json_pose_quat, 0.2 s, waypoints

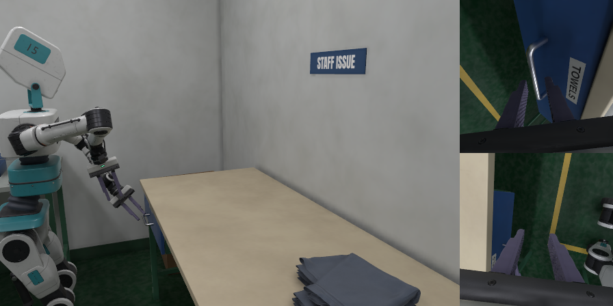R 357 -107 901, 26 0 -97, -97 0 -26, 44. L 486 130 700, 57 -47 -67, 76 1 64, 32. Base. Camera 306 -1814 1441, 33 92 -21, 94 -34 -2
{"right": {"position": [0.357, -0.107, 0.901], "rotation": [0.093, -0.703, 0.699, -0.093], "gripper": 0.044}, "left": {"position": [0.486, 0.130, 0.700], "rotation": [0.397, 0.700, 0.589, 0.076], "gripper": 0.032}, "base": [0.000, 0.000, 0.000]}

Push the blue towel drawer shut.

{"left": {"position": [0.453, 0.156, 0.738], "rotation": [0.395, 0.700, 0.591, 0.072]}}
